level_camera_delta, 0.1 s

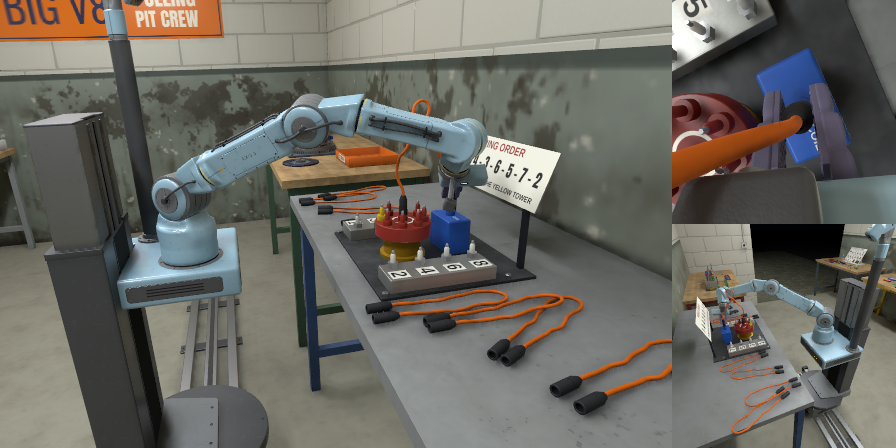R 262 297 1059, 2 76 65, 100 -1 -3, 17. Base. Camera 1297, -1 33 94, 100 3 0

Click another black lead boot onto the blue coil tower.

R500514500500500500483 B500500500
